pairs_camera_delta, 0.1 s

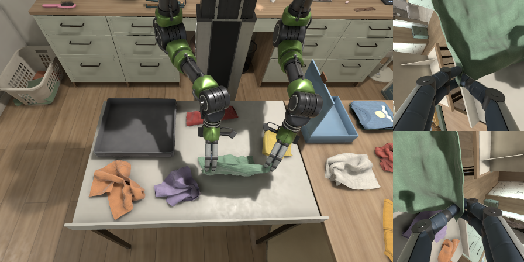R 47 121 773, -3 100 9, 1 9 -100, 0, tips 0 -7 146, 12 4 147, -12 6 149. L 257 119 781, -42 90 13, 29 -1 96, 0, tips 0 6 146, 12 -3 147, -12 -4 147. Base. Camera 868, 3 -55 -83

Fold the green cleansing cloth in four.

R: position x=+0 y=+27 z=+5 rotation rx=+1.8 ry=-0.1 rz=+0.1 thumb thumb_x=+0 thumb_y=+18 thumb_z=-9 index index_x=+0 index_y=-13 index_z=-6 middle middle_x=+0 middle_y=-17 middle_z=-8 | L: position x=+1 y=+27 z=+5 rotation rx=+2.0 ry=+1.4 rz=-0.8 thumb thumb_x=+0 thumb_y=-17 thumb_z=-9 index index_x=+0 index_y=+14 index_z=-7 middle middle_x=+0 middle_y=+13 middle_z=-6 | base forward=+0 left=+0 turn_left=+0.0
